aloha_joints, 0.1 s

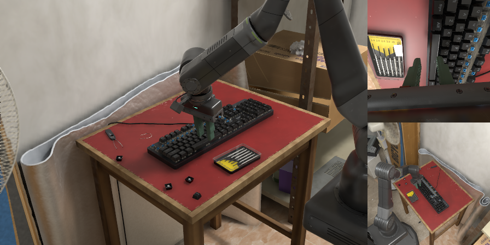R joints -31 34 96 -10 54 122, 487 141 66, 2 -15 -99, 100 8 1, 27. Torso joints 323. Base. Camera -246 918 710, 63 -60 -49, -71 -71 -5
[-0.533, 0.596, 1.667, -0.172, 0.947, 2.131, 0.25, 0.323, 0.000, 0.000, 0.000]

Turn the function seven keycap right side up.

[-0.739, 0.661, 1.641, -0.299, 1.056, 2.380, 0.25, 0.323, 0.000, 0.000, 0.000]
